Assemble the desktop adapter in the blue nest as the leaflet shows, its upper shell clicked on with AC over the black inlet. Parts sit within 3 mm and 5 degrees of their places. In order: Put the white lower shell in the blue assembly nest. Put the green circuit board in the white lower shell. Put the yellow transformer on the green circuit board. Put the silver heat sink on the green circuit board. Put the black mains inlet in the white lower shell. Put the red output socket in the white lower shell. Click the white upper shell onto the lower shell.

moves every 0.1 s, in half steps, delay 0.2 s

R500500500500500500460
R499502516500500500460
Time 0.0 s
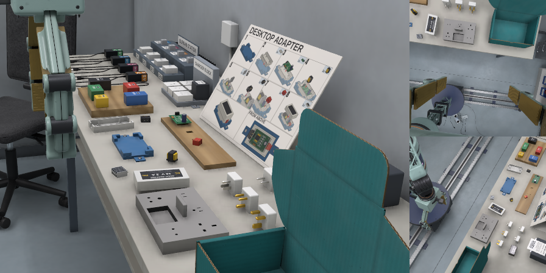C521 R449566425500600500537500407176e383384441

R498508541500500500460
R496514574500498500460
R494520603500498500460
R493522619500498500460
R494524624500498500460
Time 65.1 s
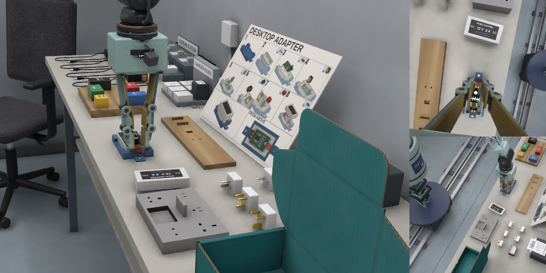C521 R462617558500600500407500462023e411429530

R501486496500494500500
R505474489500486500540
R513472471500470500540
R520480454500452500540
R526486441499438502540
R528488435499432502527
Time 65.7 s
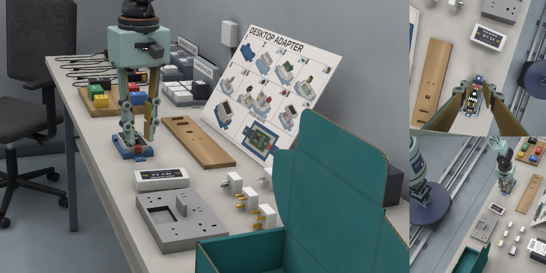C521 R464612553500600500415500447040e411426527

R531494434500430500500
R529496433498428499500
R529498433498428499500
R531502434498430499500
R528504435498432499500
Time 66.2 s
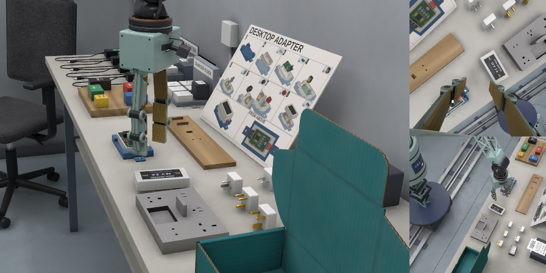C521 R472610534500600501472500404074e416424512

R525506445499440498500
R520508456499452498500
R514508469498468499500
R509508484498480499500
R504506493
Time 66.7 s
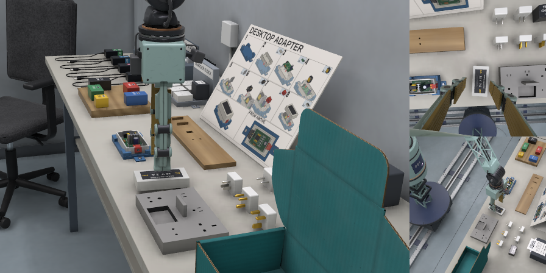C521 R478611521500600501520501402074e420425503

hold
hold
hold
hold
R498512499
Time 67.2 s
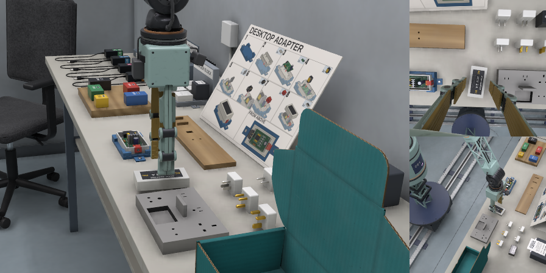C521 R479612519500600500526500403074e421426502

R498526499500502500500
R498532499
R500528500
R500520500
R500514500
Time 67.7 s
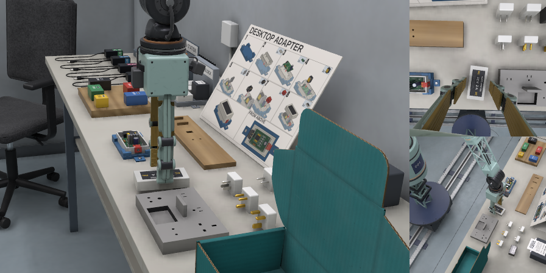C521 R479618519500600500525500403074e423430503

R500506500
hold
R500500500500500500474
hold
hold
hold
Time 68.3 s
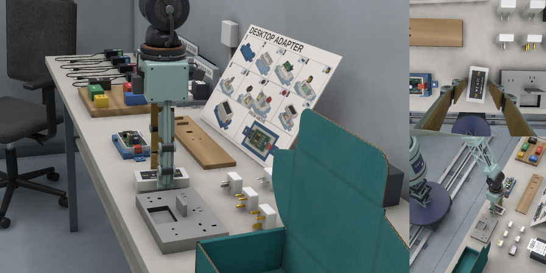C521 R479620519500600500525500403074e424432503

hold
hold
hold
hold
R499482504500498500490
R495462509500492500500
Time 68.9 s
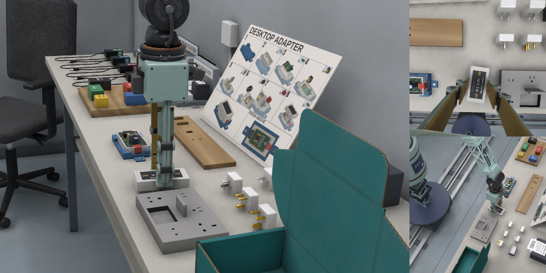C521 R479620519500600500525500403055e424432503

R487454528500474500500
R481458549500454500500
R471468568498436501500
R465474579499424502500
R463482585499420502500
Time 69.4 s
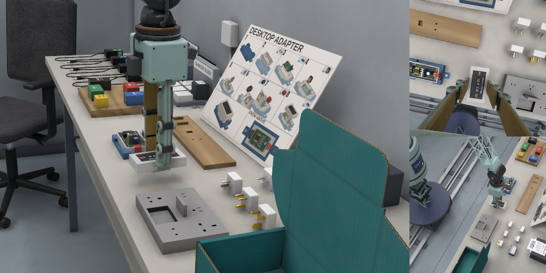C521 R475610529501600500555500417054e417424509

R463488585501420502500
R463492587502420501500
R463494585502420501500
R465498581502422501500
R468502578501426502500
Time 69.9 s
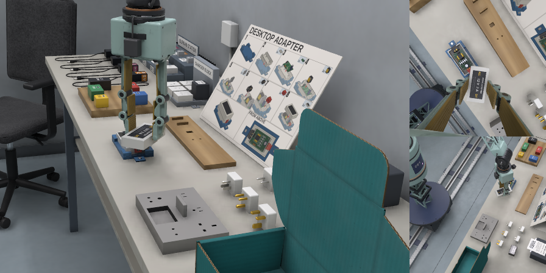C521 R466606550500600499596499471054e410422522

R471506566501436502500
R477506554502450501500
R484508537504466501500
R491508522504480501500
R497506510
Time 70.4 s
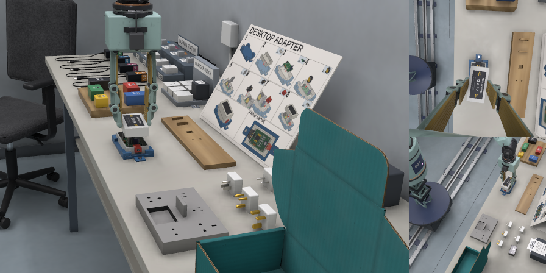C521 R458607568500600499595500530054e404423535

R499502502502498501500
R501500498
hold
hold
hold
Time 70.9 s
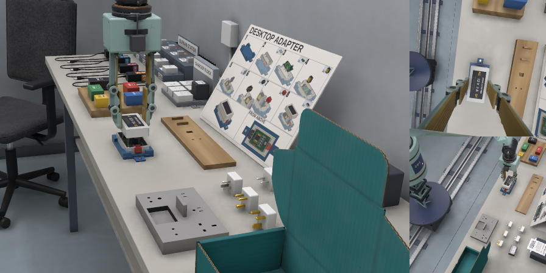C521 R457608570500600500593500536054e404424536

hold
R500506500
R500514500
R500518500
R500516500
R500514500501500498500
R500512500
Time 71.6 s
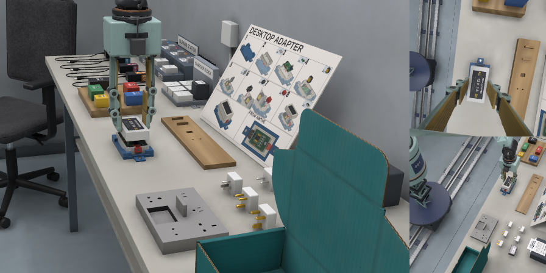C521 R457611570499600500593501536054e405426537

R500510500
R500510500
hold
R500502500
hold
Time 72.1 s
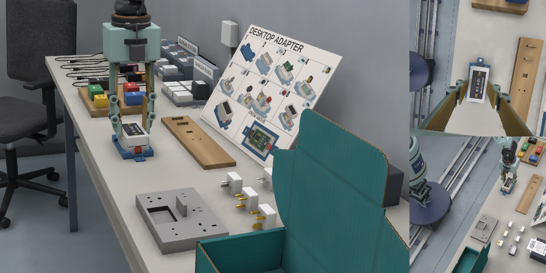C521 R457614570500600500593500536054e406428538

hold
R500510500
R500516500
R500520500
R500522500
hold
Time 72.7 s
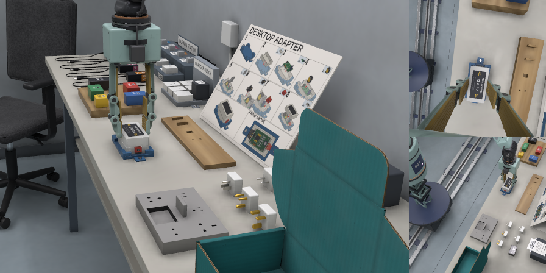C521 R457614570500600500593500536054e406428538

hold
hold
R500512500
R500502500
R500494500
R500490500
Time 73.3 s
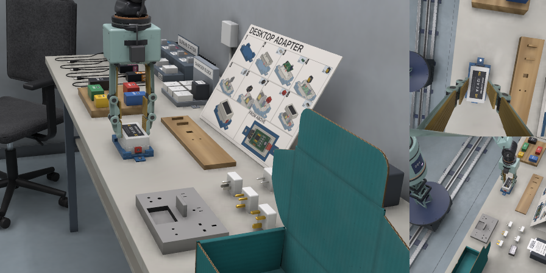C521 R457614570500600500593500536054e406428538

R500490500
hold
hold
R500504500
R500508500
